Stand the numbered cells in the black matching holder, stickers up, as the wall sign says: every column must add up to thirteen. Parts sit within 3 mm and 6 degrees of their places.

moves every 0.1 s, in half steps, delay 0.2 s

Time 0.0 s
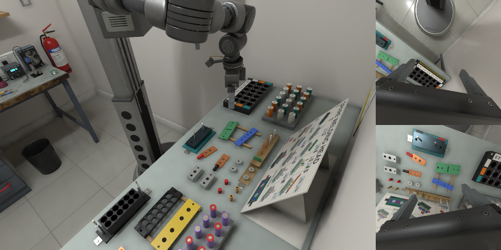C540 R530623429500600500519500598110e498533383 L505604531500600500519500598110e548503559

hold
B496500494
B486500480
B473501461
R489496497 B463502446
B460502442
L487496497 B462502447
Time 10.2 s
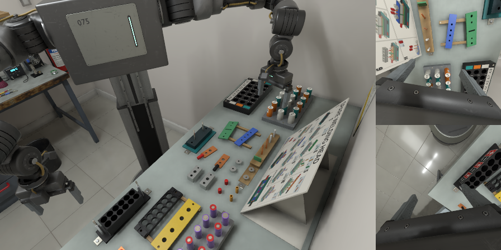C540 R385646339500600500597500524110e330557349 L573633436499600500441500581110e580549494

L564492557501458498500e484486554
L564492557499460498500e486480547
Re500502500 L564494559500460500500e484476540
L566492557500458500500e484474531
L566494557500458500500e487468522
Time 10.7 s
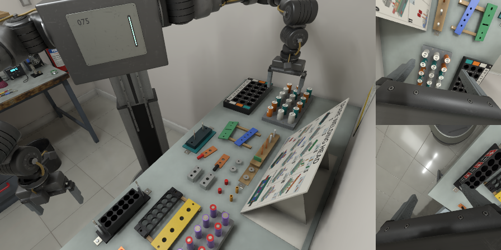C540 R385646339500600500597500524110e330557349 L590631452500600500416500554110e575545507

L563492555499460498500e489464520
L561492554501460498500e493466510
L556492553502460499500e494472508
L553494548500460500500e497486503
L549494542499460498500e496490507
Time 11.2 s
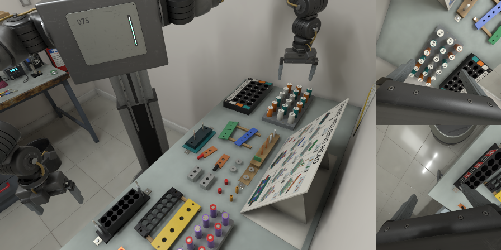C540 R385646339500600500597500524110e330557349 L605629466499600500402499521110e573537511

L544496540499460498500e499488498
L539496537500460500500
L534496532500460500500
L528496527500460500500
L525498522502460499500
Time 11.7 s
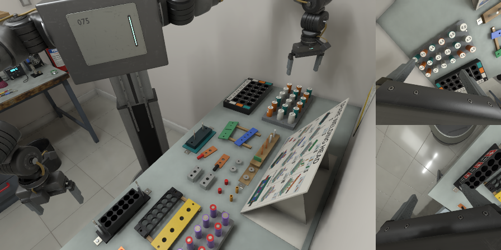C540 R385646339500600500597500524110e330557349 L616628476500600500401500485110e573535511

L521498517502462499500
L516498514500466500500
L511498509500474500500
L506498507499482498500
L503498503499490498500
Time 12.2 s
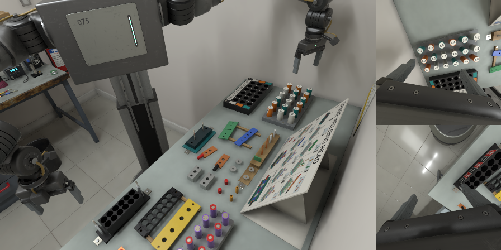C540 R385646339500600500597500524110e330557349 L621627481499600500411499455110e573535510

hold
hold
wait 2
L497516518500508500460
L496534537500518500460
L492554560500528500460
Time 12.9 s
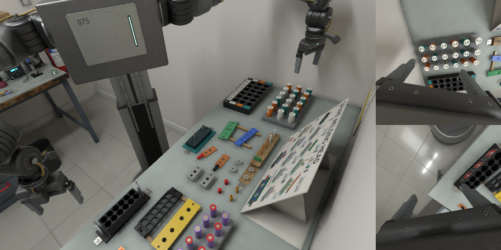C540 R385646339500600500597500524110e330557349 L622627481500600500413500451110e573535511

L490568575500536500460e491508519
L490576584500540500460e492514517
L489582580500538500462e498522507
L491588565500530500500e505530496
L493592541500522500500e514542482
